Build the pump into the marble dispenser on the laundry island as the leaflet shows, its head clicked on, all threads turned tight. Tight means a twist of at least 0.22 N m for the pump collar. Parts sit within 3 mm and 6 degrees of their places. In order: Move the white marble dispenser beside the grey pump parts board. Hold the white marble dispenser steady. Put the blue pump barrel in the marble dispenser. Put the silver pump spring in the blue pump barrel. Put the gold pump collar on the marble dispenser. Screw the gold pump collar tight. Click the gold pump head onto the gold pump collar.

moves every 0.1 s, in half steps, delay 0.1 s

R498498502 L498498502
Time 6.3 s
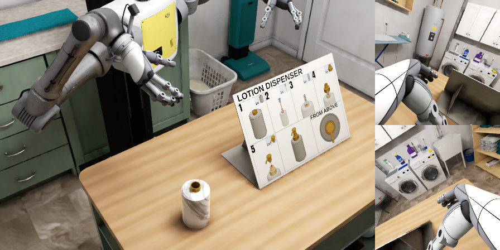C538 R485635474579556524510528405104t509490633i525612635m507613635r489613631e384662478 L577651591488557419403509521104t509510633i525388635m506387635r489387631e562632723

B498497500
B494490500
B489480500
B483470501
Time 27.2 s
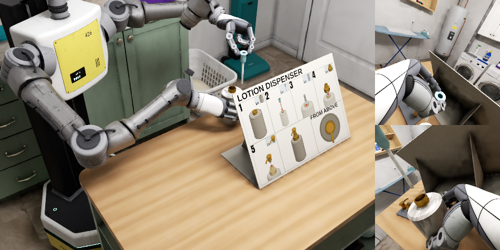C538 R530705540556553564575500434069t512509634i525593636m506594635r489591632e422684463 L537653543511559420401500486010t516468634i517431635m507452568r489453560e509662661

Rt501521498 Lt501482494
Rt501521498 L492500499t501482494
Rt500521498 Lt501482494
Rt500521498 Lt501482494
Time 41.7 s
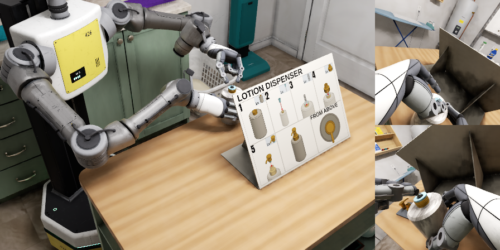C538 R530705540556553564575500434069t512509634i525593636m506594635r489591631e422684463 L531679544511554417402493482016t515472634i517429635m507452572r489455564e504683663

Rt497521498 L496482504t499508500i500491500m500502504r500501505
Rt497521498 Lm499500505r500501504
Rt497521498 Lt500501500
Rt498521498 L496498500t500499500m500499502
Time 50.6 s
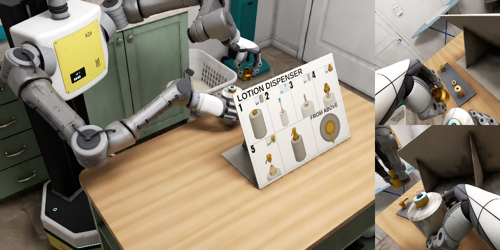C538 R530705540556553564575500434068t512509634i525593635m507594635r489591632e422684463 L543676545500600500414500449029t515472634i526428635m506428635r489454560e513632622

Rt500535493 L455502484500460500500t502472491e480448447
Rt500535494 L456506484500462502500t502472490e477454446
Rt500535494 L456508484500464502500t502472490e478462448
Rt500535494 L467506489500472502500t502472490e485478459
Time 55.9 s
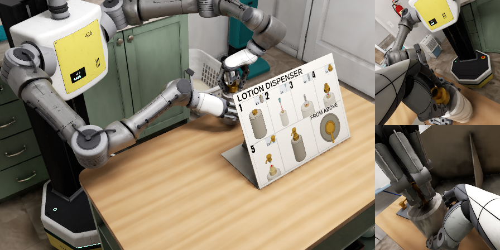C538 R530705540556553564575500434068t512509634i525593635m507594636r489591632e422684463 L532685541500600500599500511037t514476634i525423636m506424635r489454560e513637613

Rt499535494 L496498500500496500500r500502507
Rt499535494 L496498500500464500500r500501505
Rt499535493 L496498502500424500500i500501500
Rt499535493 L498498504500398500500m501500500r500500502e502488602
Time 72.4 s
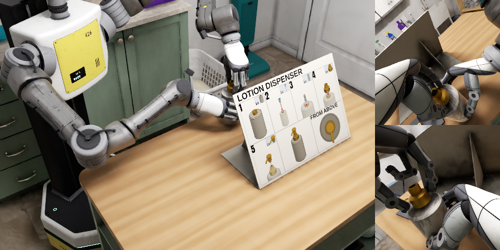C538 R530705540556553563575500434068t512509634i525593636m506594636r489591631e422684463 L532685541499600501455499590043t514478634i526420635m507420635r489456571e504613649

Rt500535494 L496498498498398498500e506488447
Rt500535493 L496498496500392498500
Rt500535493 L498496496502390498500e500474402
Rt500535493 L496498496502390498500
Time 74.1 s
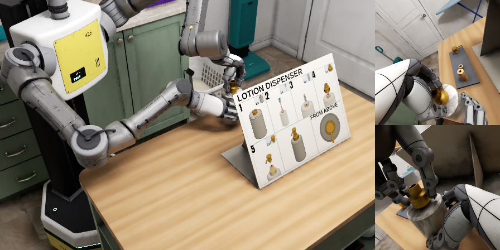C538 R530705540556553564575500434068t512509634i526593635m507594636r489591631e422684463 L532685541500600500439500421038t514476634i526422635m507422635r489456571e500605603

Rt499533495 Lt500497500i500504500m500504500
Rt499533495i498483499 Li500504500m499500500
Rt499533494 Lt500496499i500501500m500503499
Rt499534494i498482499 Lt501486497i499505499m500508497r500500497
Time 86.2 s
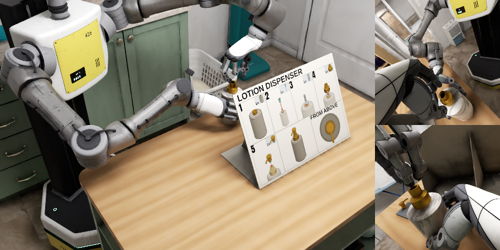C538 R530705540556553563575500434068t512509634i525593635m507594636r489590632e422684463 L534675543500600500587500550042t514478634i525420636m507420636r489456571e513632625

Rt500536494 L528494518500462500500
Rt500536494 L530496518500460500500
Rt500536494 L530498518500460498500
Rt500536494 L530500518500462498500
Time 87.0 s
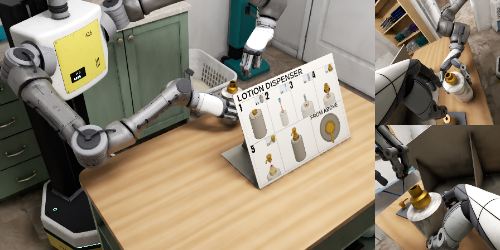C538 R530705540556553563575500434068t512509634i525593635m507594636r489590632e422684463 L548674550499600501546500589042t514478634i525420636m507420636r489456571e511629640

Rt500536494 L527500516498462498500
Rt500536494 L529500516500460498500
Rt500536493 L529502516500460500500
Rt500536493 L527502516500462500500e493490515
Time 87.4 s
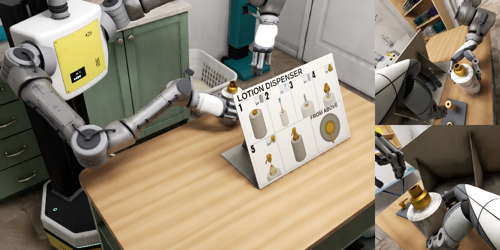C538 R530705540556553563575500434068t512509634i525593635m507594636r489590631e422684463 L555674554500600500519500598042t514478634i525420636m507420636r489456571e509627647

Rt500536493 L528506518500462498500
Rt500536493 L527504516500462498500
Rt500536494 L527508516500462498500
Rt500535494 L527510516500462498500
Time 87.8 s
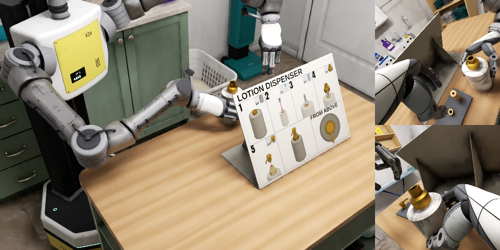C538 R530705540556553564575500434068t512509634i525593635m507594636r489590631e422684463 L562676557499600500491500600042t514478634i525420636m507420636r489456571e508625651

Rt500535494 L525512516500460498500
Rt500535494 L525512516500460500500
Rt500535494 L525514516500462498500e498492500
Rt500536494 L525516514500462498500
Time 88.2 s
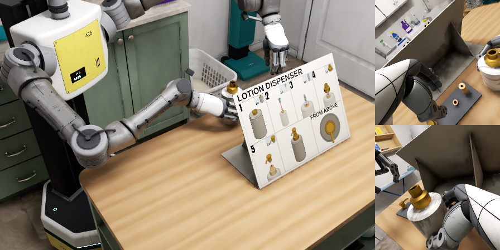C538 R530705540556553564575500434068t512509634i525593635m507594636r489590631e422684463 L568679561499600500463500593042t514478634i525420636m507420636r489456571e506624654

Rt500536494 L525514514500460498500
Rt500536493 L525516514500460498500
Rt500536493 L525516514500462498500
Rt500536493 L527516514500462500500
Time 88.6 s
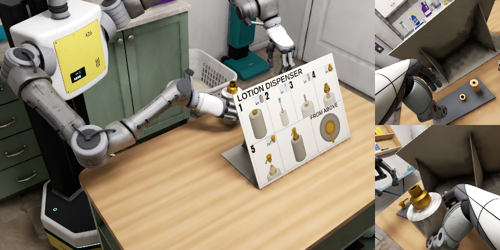C538 R530705540556553564575500434068t512509634i525593635m507594636r489590631e422684463 L574682564500600500438500579042t514478634i525420636m507420636r489456571e505622655

Rt500536494 L527516514502462500500
Rt500536494 L525516514502460498500
Rt500536493 L525516514500460498500e506504481
Rt500536493 L525516516500460498500e508504477
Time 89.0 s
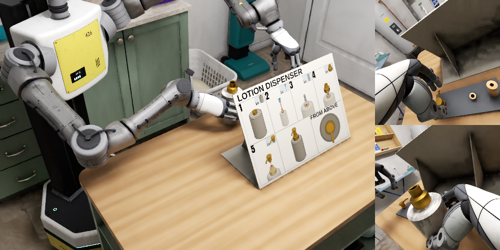C538 R530705540556553564575500434068t512509634i525593635m507594636r489590631e422684463 L580686567499600500419499559042t514478634i525420636m507420636r489456571e506623653

Rt500536493 L525516514500462498500e510508475
Rt500536494 L523518514500462498500e512512473
Rt500536494 L523520514502462500500
Rt500536493 L523520514502460500500
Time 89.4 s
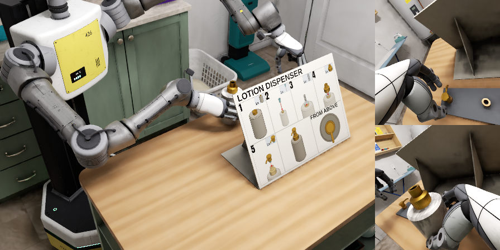C538 R530705540556553564575500434068t512509634i525593635m507594636r489590631e422684463 L586690570500600499406500534042t514478634i525420636m507420636r489456571e508624650

Rt500536493 L521522510500460498500
Rt500536493 L521522512500460498500
Rt500536494 L521522512502462500500
Rt500536494 L519520510502466500500
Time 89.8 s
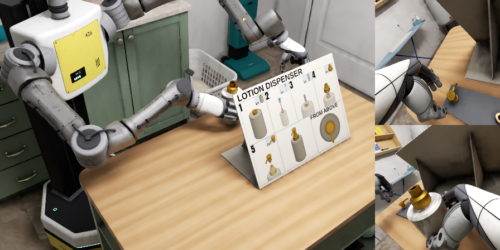C538 R530705540556553563575500434068t512509634i525593635m507594636r489590631e422684463 L592695573500600499400500505042t514478634i525420636m507420636r489456571e510627644

Rt500536493 L508512505500478498500
Rt500536493 L500502502500492498500
Rt500536493
Rt500536493
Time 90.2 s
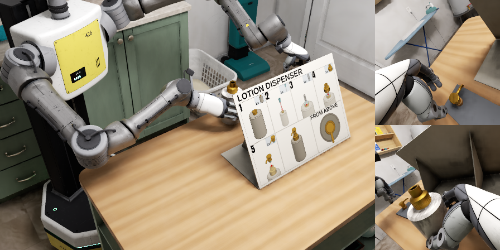C538 R530705540556553564575500434068t512509634i525593635m507594636r489590631e422684463 L595698575500600499401500488042t514478634i525420636m507420636r489456571e511629640

Rt500536494
Rt500535494
Rt500535494
Rt500535494
Rt500535494
Rt500535494
Rt500535494
Rt500535494 L496498498
Rt500535494 L497508490
Rt500535494 L498526476e507514465
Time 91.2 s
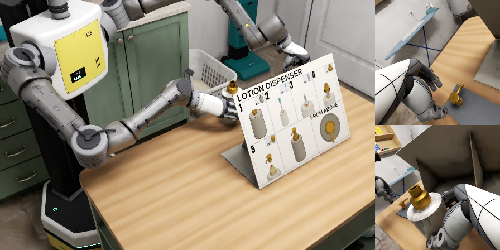C538 R530705540556553564575500434068t512509634i525593635m507594636r489590631e422684463 L595699575500600500401500489042t514478634i525420636m507420636r489456571e511629640

Rt500535494 L498536472
Rt500535494 L496538478
Rt500536494 L497532490
Rt500536494 L498526496
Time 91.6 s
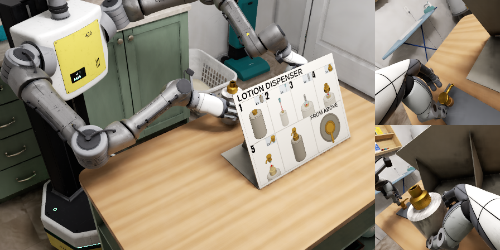C538 R530705540556553564575500434068t512509634i525593635m507594636r489590631e422684463 L595706570500600500401500489042t514478634i525420636m507420636r489456571e512632635

Rt500535494 L496516498
Rt500536493
Rt500536493
Rt500536493
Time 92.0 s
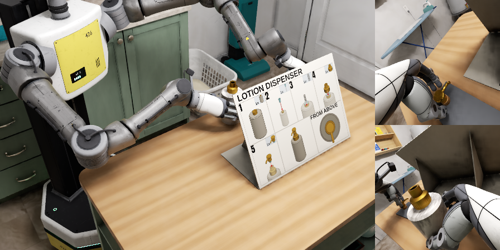C538 R530705540556553564575500434068t512509634i525593635m507594636r489590631e422684463 L595710570500600500401500489042t514478634i525420636m507420636r489456571e513634635

Rt500536493 Li500501500m500501500
Rt500536493 Lt501497500i500505500m500504500
Rt500536493 Lt501493500i500508500m500508500
Rt500536493 Lt502490501i500510500m500510500
Rt500535494 Lt502489501i500511500m500511500
Rt500535494 Lt502490500i500507500m500506500
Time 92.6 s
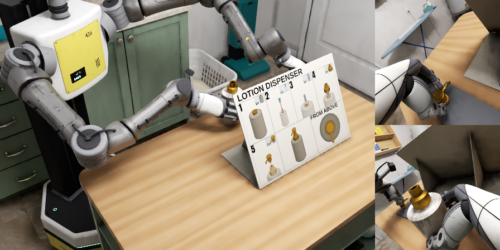C538 R530705540556553564575500434068t512509634i525593635m507594636r489590631e422684463 L595710570500600500401500489028t515472634i525428636m507428636r489456571e513634635

Rt500535494 Lt500498499i500502499m500501499
Rt500535494 Lt501486495i499507497m499507496r500500498
Rt500536493 Lt502476491i498512495m499512494r500500497
Rt500536493 L498484500t503470488i498515495m499514494r500500497
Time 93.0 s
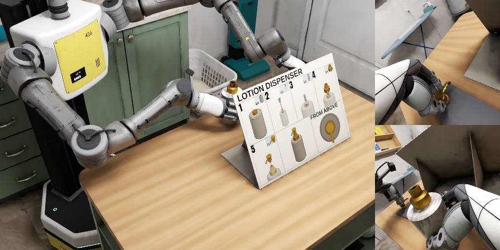C538 R530705540556553564575500434068t512509634i525593635m507594636r489590631e422684463 L595710570500600500401500489021t515469635i526432636m507431635r489456571e513634635

Rt500536493 L498462500t503469488i498516495m499515494r500500497
Rt500536493 L488436495t503469487i497517494m499516493r500500497
Rt500536493 L469418487t503470488r500500497e490458499
Rt500536494 L446418476t503470488i496518493r500500497e488450499
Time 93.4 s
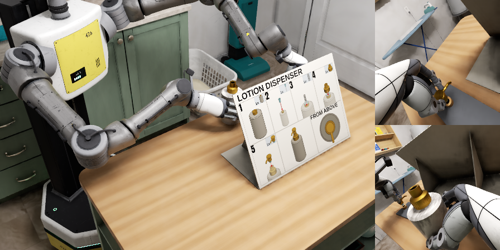C538 R530705540556553564575500434068t512509634i525593635m507594636r489590631e422684463 L594703569500600499401500489018t516466634i527432636m506432635r489456567e512631636

Rt500535494 L425426468t503470488r500499497
Rt500535494 L413436463t503470487r500499497
Rt500535494 L409440461t503470488
Rt500535494 L409442461t503470488r500499498
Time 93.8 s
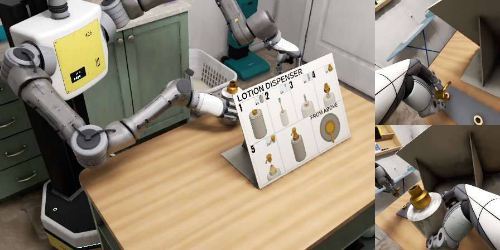C538 R530705540556553564575500434068t512509634i525593635m507594636r489590631e422684463 L581688563501600499401501489018t516467634i526432636m506432635r489455563e509621638

Rt500535494 L408442459t503470488e485458483
Rt500535494 L408442459t502470488r500499499
Rt500535494r499495500 L408440459t502470488r500499499
Rt500535494 L404448458t502470488
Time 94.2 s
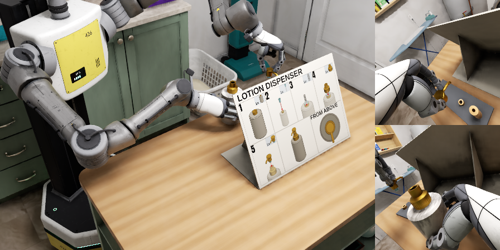C538 R530705540556553564575500434068t512509634i525593635m507594636r489590631e422684463 L563676555501600499401501489018t516467634i526433636m506432635r489454561e506612637

Rt500535494r500495500 L400460458t502470488
Rt499535494 L404478458t502470488e489472461
Rt499535493 L410494459t502470488
Rt499535493 L425506466t502470488
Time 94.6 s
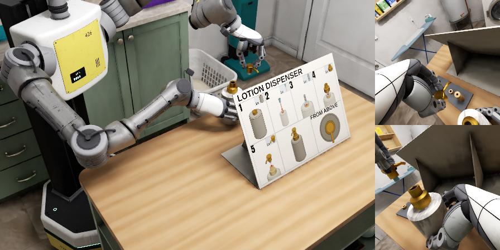C538 R530705540556553564575500434068t512509634i525593635m506594636r489590631e422684463 L544668547501600499401501489018t516467634i526433636m506432635r489454560e503606633

Rt499535494 L442510475t502470488
Rt499535493 L463510485t502470488
Rt499536493 Lt502470488
Rt499535493 L494500498t502470488
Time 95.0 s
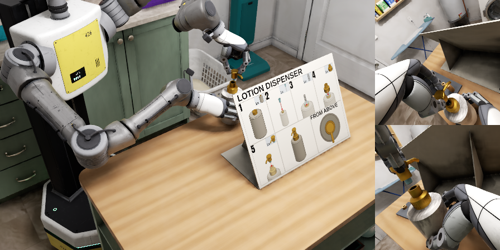C538 R530705540556553564575500434068t512509634i525593635m506594636r489590631e422684463 L532670541501600500401501489018t516467634i526433636m506432635r489454560e502604628

Rt499535493 Lt502470488
Rt499535494 Lt501470488
Rt499535494 L498500500t501470488m500515494
Rt499535494 L498504502t501470488
Rt499534494i499482499 L496506502t501470488
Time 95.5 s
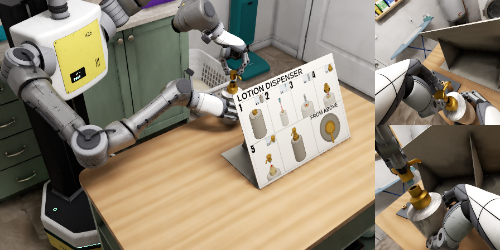C538 R530705540556553563575500434068t512509634i525593635m506594636r489590631e422684463 L531670541500600500401500489018t516467634i526433636m506432635r489454560e502604627

Rt499534494 L496506502t501470488
Rt499534494 L498506500t501470488
Rt499535494i498482498 L498508498t501470488
Rt499535494i498481498 L498508498t501470488
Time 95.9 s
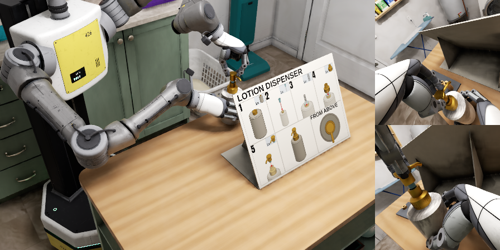C538 R530705540556553563575500434068t512509634i525593636m506594636r489590631e422684463 L531672541500600500401500489018t516467634i526433636m506432635r489454560e503605627

Rt499535494 L496510500t501470488
Rt499535494 L496514500t501470488
Rt499535494 L498516500t501470488
Rt499535494 L498518500t501470488
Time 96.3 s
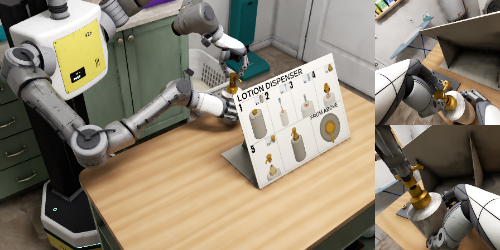C538 R530705540556553564575500434068t512509634i525593635m506594636r489590631e422684463 L531673541501600499401500489018t516467634i526433635m506432635r489454560e503606627

Rt499535494 L498520500t501470488
Rt499535494 L498520500t501470488
Rt499535494 Lt501469488
Rt499535494 Lt501469488m500514494
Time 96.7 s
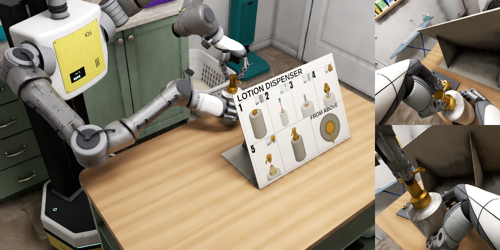C538 R530705540556553564575500434068t512509634i525593635m506594636r489590631e422684463 L531675541501600499401501489018t516467634i526433635m506433635r489454560e504606627

Rt499535494 Lt500469488
Rt499535494 Lt500469488
Rt499535494 L496506500t500469488
Rt499535494 L496496500t500469488
Rt499535494 L496492500t500469488
Rt499535494 Lt500469487
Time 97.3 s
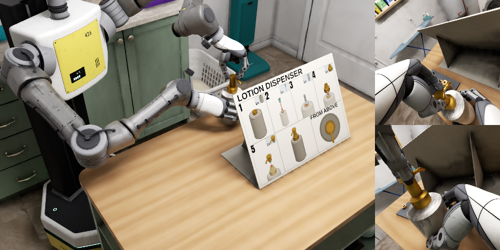C538 R530705540556553564575500434068t512509634i525593635m506594636r489590631e422684463 L531675541500600500401500488018t516467634i526433635m507433635r489454560e503606627

Rt499535494 L496492500500500500500t500469488
Rt499535494 Lt500469488
Rt499533495i499483499m500490499r500496500 Lt500471489i497517494m499514494
Rt499516499i499492500m500495500r500498500 Lt500485496i499508498m500507498
Rt500499500i499500500m500500501r500501500 Lt500500499i499500500m501500500
Ri500501500m500501500 Lt500501500i500499500m500499500
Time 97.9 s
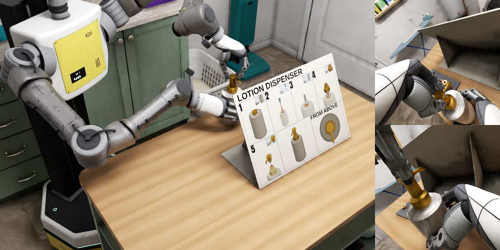C538 R530705540556553563575500434069t512508634i525593636m506594636r489590632e422684463 L531674541500600500401500488020t516468634i526433636m507432636r489454560e503606627

Rr500501500
Rt500501500i500501500m500501500r500501500 Lt500501500i500500499m500500499
Rt500499500i500501500m500502500r500502500 Li500499499m500499499
Rt499495500i500505500m500505500r500506500 Lt499504500i500495500m500495500r500501501
Rt499491500i500508500m500508500r500509500 Lt499507500i499491500m500491500r500502505
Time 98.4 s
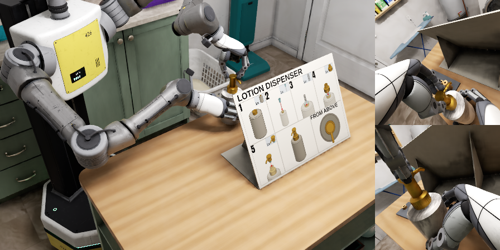C538 R530705540556553564575500434073t511506634i525595636m506596636r489592631e422684463 L531674541500600500401500488024t515470634i526431635m507430635r489454560e503606627

Rt499491500i500510500m500510500r500510500 Lt499509500i499489500m500490500r500501507
Rt499494500i500508500m500508499r500509500 Li500493500m500494500r500500507
Ri500503500m500504499r500505500 Lr500501506
Rm500500499
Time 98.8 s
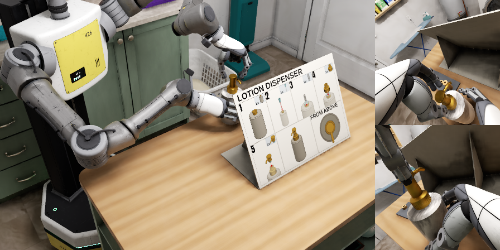C538 R530705540556553564575500434094t510496634i525607636m507607636r489604632e422684463 L531674541500600500401500488043t514478634i525420635m507419635r489455567e503606627

R485494487t500501500i499498500m500498500 L498480502e494488497
R465488465m500498500 L500450506r500500501
R447478444 L506436526495500492500r500500501
R438470435 L515446555487500483500
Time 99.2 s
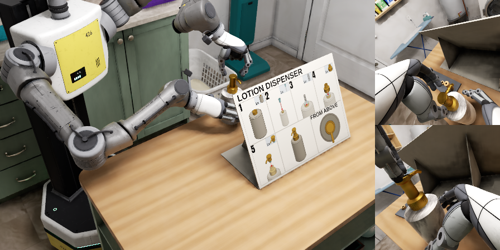C538 R528704537556553563575500434093t510497634i525606636m507606635r489606632e419683460 L532670542500600500401500488044t514479634i526419635m507419635r489456571e502603628

R438462435 L525464580480500476500
R441456439 L532476594478500472500
R445456444 L529484590480500474500e485526608
R454458450 L524488576482500477500
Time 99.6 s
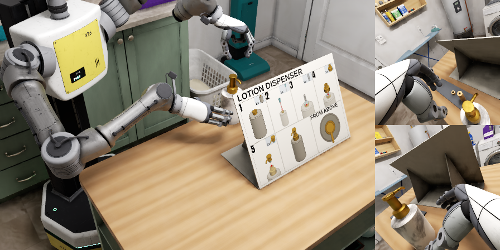C538 R515697523557553563575500433093t510497634i524605636m507606635r489606632e406677448 L537661556516598488402514488045t514480634i526419635m507419635r489456571e499605649

R467468467 L516490551489500485500
R485484485 L508496523
R496496496
L498500498500498500500
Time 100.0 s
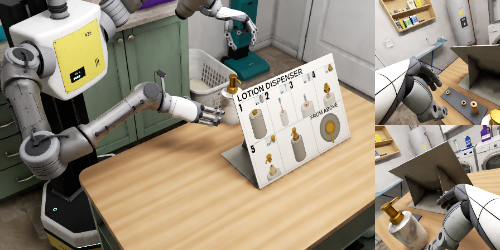C538 R509691516556553563575500434093t510497634i524605636m507606635r489606632e398672442 L541659567527594479404524486045t514480634i526419635m507419635r489456571e496609663

L496498500
hold
hold
hold
